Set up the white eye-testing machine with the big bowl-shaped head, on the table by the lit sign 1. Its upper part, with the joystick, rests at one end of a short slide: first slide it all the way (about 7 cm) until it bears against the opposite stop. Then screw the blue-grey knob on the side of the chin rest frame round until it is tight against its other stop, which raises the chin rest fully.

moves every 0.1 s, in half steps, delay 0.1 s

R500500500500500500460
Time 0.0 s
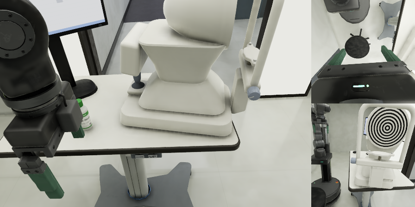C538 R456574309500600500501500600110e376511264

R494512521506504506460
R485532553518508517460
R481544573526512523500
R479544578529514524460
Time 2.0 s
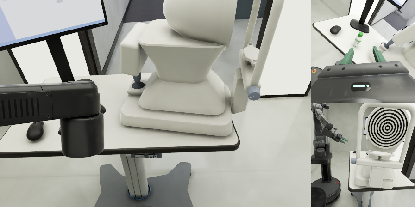C538 R440597371466542584572454552058e398511282

R511510555524524522500
R515510554522524522500
R517512553522524522500
R522514556521524521500
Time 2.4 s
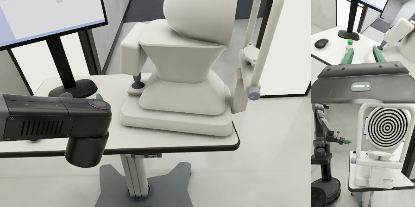C538 R443599383477522595587461531058e407513289

R526516557521524521500
R528518556520526523500
R531520557520526523500
R533524559519526521500
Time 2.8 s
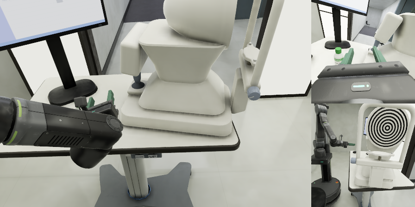C538 R448603396493505600596473508058e419518300

R538528559519526521500
R540530561519526521500
R543534562519528521500
R545538561517528522500
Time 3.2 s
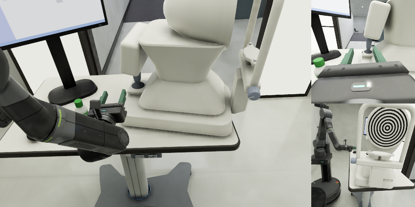C538 R457610410513492599598489486058e431527315

R533530544514520517500
R514512519
hold
R497496497
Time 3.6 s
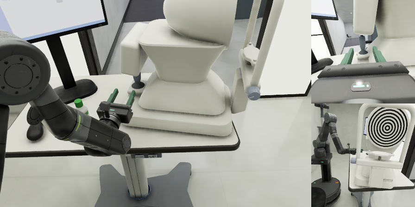C538 R463615418526486596597500474058e436537327

R497498499500500500500
hold
R497496499
hold
R497496497
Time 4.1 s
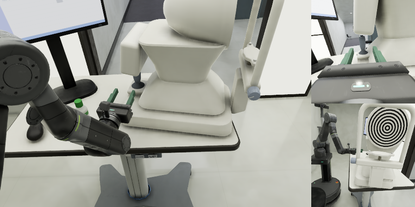C538 R463615418526486596597500474058e436537327

hold
hold
R500498506
R505494541
R512492578
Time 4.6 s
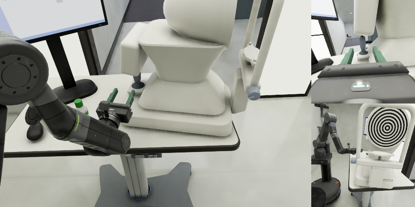C538 R463615418526486596597500474058e436537327

R518492597
R521492598
R522494596
R523496591
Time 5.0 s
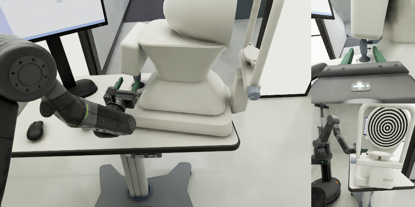C538 R467613438525486596597500474058e435542335

R520498576
R516498556500500500460
R509498535500500500460
R504498518500500500460
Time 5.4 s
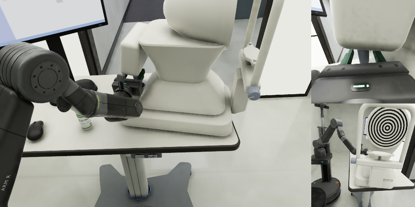C538 R471613455525486596597500475058e436549343

R501498504500500500460
R498496501500500500462
hold
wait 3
R495496485
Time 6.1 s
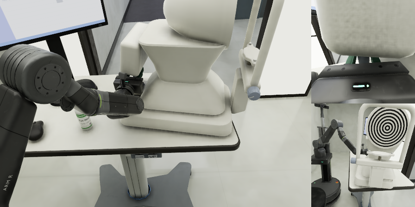C538 R472613457525486596597500474038e436550344

R492496467
R488496449
R486496442
R486498444
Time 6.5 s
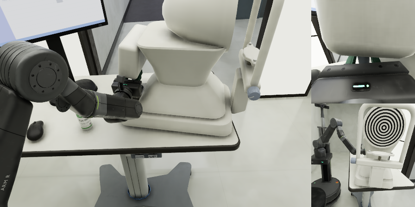C538 R470613451525486596597500474038e435547341

R489498453
R491498465
R495498477
R495498483
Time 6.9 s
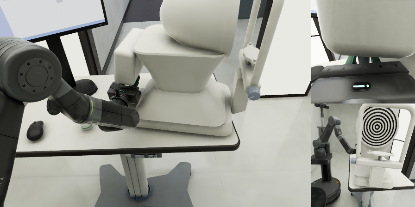C538 R468613441525486596597500474038e435543337

R496498487
R496498489
hold
hold
R496498489500500500520
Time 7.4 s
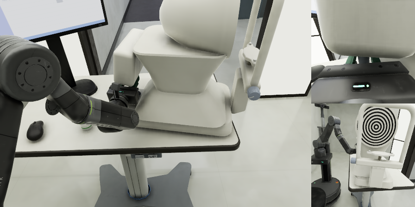C538 R468613441525486596597500474038e435543336

hold
hold
hold
hold
hold
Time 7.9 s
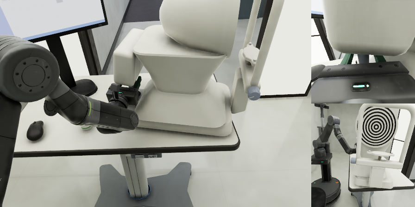C538 R468613439525486596597500474058e435542335

R493498477
R483496434
R480496406500500494500
R484498404498502486500
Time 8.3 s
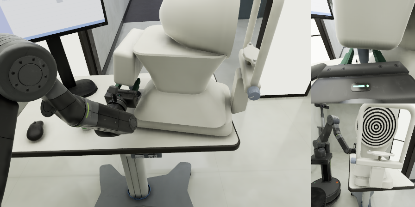C538 R466613433525487596597500474058e435540333

R490500417493502479500
R496498428491504471500
R505496436489504466500
R510496438488504464500
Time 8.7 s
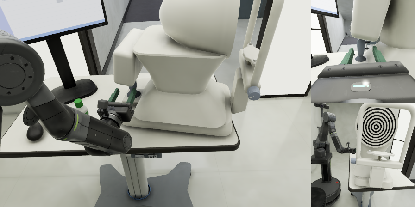C538 R464613415525487596595485473058e436535324

R518494440488504464500
R526492443489504466500
R532490448489502466500
R537490452490502463500
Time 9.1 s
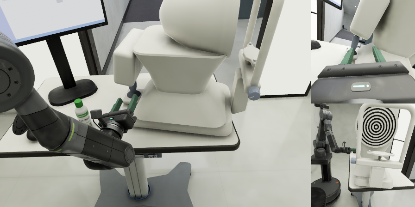C538 R468612402525489596586458473058e438531316

R544490459490504463500
R547490462489504466500
R550488465489504466500
R552486467488502464500
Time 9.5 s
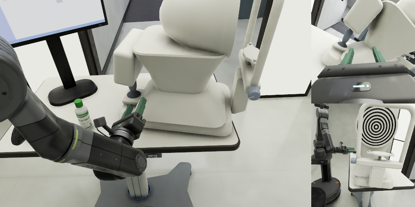C538 R478610393524490597571434475058e440530308

R554488470488502464500
R555488474491504465500
R553488477491504465500
R555488476489502466500
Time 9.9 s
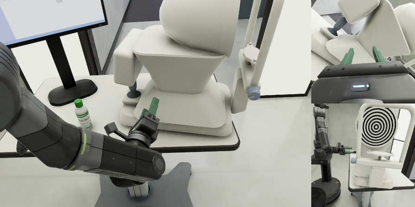C538 R490608387523491597550416480058e443529302

R556488478488502464500
R557488480488502464500
R557490482491502465500
R557490482491504465500
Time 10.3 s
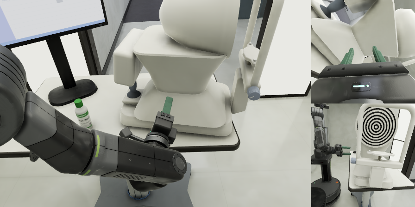C538 R502606382522493597525404487058e446530299

R557490482489504466500
R556490484488502464500
R556490484490502463500
R558490484491502465500
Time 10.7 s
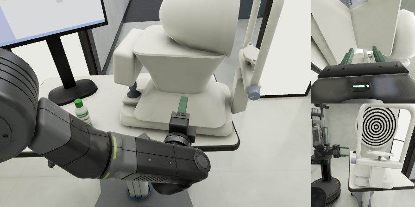C538 R515604379522495597499400495058e450532296

R558490486491500465500
R558492486490500463500
R556494486490502463500
R557492488491502465500
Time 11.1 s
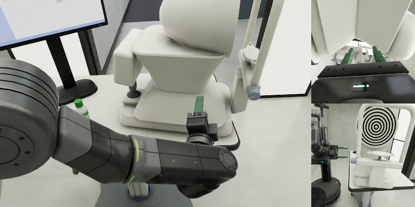C538 R528603376521496598472404502058e456536295

R559492487489502466500
R559492487489502466500
R559494487490500463500
R559494487490500463500
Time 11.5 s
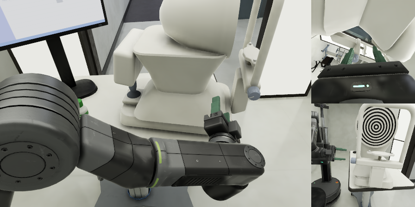C538 R542602373521498598448415509058e461540294

R559496487491502465500
R557494488491502465500
R557496488490500463500
R559498487490500463500
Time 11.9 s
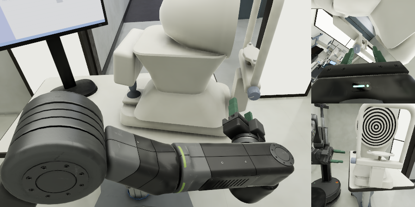C538 R555601371521499598427434515058e467547293

R545498490493500473500
R519498494
R501496497
hold
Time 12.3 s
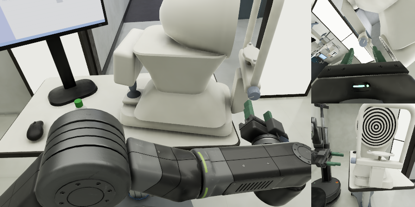C538 R564601369520500598415450517058e473553293

hold
R506498540497500484500
R514498577494500468500
R514500584492500463500
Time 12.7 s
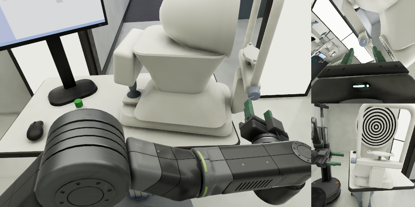C538 R565601372520500598413453518058e473554295

R510500564493500464460
R505498541495502477460
R502496520499502490460
R500496506499500498460
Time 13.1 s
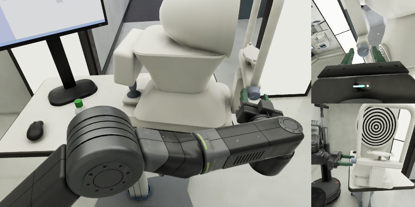C538 R568601387520500598405476520046e475559302

R498496501500500500490
R498498501500500500490
R498496501502500499490
hold
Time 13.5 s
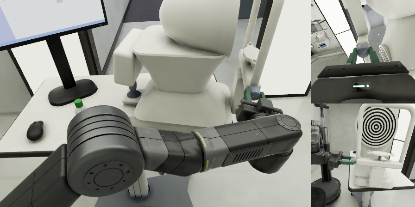C538 R568601388521500598405477520035e475560303

hold
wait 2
R498498501507500527500
R499498503512500557500
R499498503517500579500
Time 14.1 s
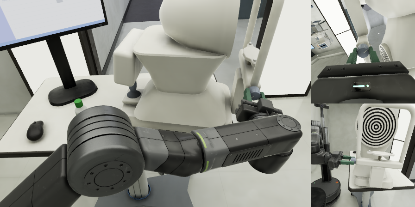C538 R568601388521500598407470520035e475560303

R499498503519500593500
R499498503521500600500
R499498503521500600500
R499498503521500600500
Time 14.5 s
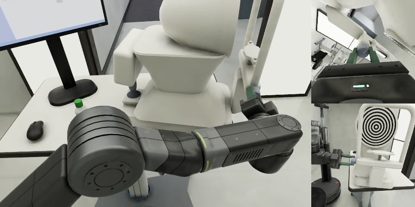C538 R568601388520500598444418512035e475560303

R499498503522500602500
R499498503522500602500
R499498503521500600500
R499498503521500600500
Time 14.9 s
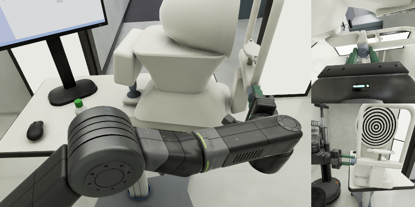C538 R568601388520500598515401497035e475560303

R499498503520500603500
R499498503520500603500
R499498503520500601500
R499498503521500600500
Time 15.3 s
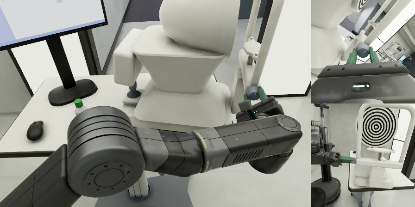C538 R568601388521500598578439483035e475560303

R499498503521500600500
R499496503522500602500
R499496503522500602500
R499496503521500600500
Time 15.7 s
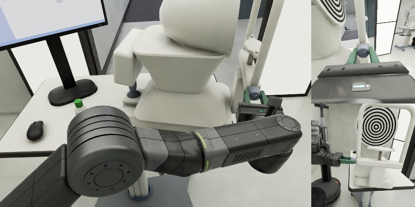C538 R568601388521500598597510479035e475560303

R499496503521500600500
R499496503522500602500
R499496503521500598500
R499496503517500581500
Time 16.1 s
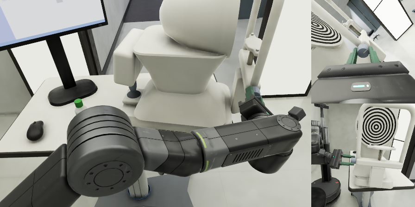C538 R568601388521500598563576486035e475560303

R499498503513500559500
R499498503509500541500
R499498503507500529500
R498498501504500520500
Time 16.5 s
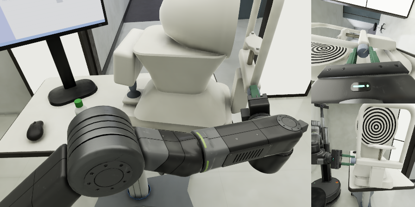C538 R568601388521500598523597495035e475560303

hold
R496498501
hold
R496498501501500504529
hold
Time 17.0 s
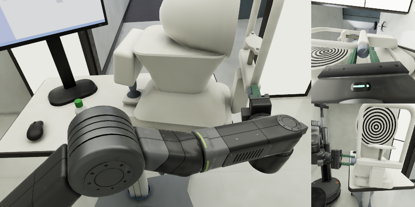C538 R568601388521500598517598496035e475560303

hold
hold
hold
hold
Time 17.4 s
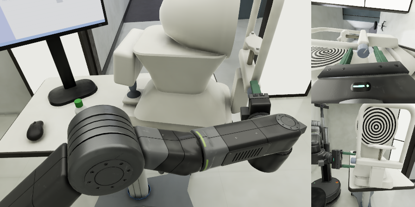C538 R568601389521500598516599497064e475560303

R498498492501500502500
R491498465
R484496431
R478494404
R475496397
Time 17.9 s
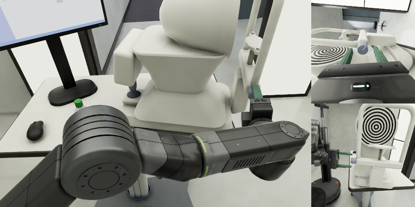C538 R567601381521500598515599497064e474557299

R478498404
R481498422
R487498454
hold
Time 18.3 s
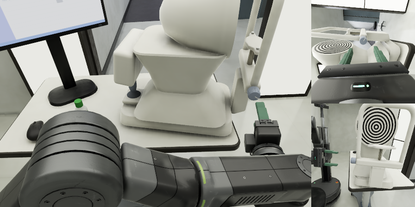C538 R563601361521500598515599497064e471550289

hold
hold
hold
hold
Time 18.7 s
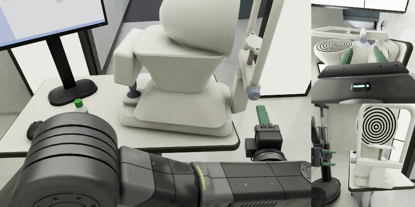C538 R562601359521500598515599497064e471550288

hold
hold
hold
hold
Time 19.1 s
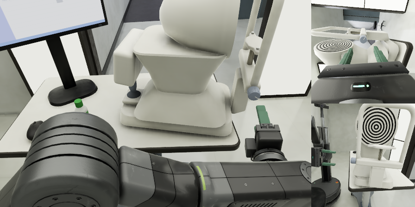C538 R562601359521500598515599497064e471550288

hold
hold
hold
hold
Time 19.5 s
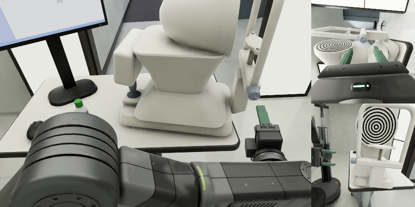C538 R562601359521500598515599497064e471550288

done
